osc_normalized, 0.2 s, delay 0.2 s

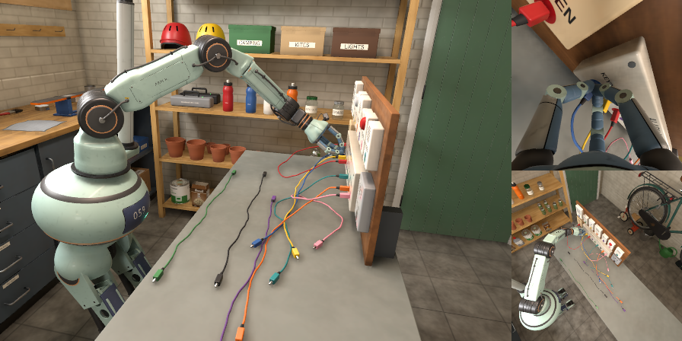R 677 378 104, 85 -8 -53, 19 -88 43, 1, tips 0 -12 145, -1 -1 144, -10 7 146. Base. Camera 621 -855 477, -19 91 -36, 98 22 3

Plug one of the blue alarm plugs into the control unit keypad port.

[0.016, 0.001, -0.006, 0.000, 0.000, 0.000, 1.00, 0.000, 0.000, 0.000, 0.000, 0.000, 0.000, 0.000, 0.000, 0.000, 0.000, 0.000, 0.000]
